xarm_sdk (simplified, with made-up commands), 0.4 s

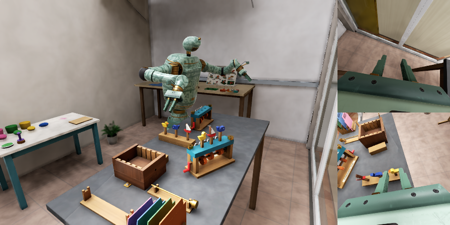R 373 -690 176, -1 -72 -69, -100 -1 2, 28. L 574 326 221, 69 11 -71, 18 -98 2, 40. Base. Camera 1010 -1548 503, -56 77 -31, 81 58 -4
right.set_servo_cartesian([373.3, -690.0, 175.8, 178.7, -46.3, -88.7])
right.set_gripper_position(219)
left.set_servo_cartesian([573.6, 325.8, 220.5, 178.0, -44.6, 12.0])
left.set_gripper_position(312)
base.move(0.0, 0.0, 0.0)

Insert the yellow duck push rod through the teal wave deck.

right.set_servo_cartesian([373.3, -691.3, 174.7, 178.8, -46.2, -88.8])
left.set_servo_cartesian([573.4, 324.2, 221.2, 178.2, -44.7, 11.9])
base.move(2.0, 7.8, -0.1)
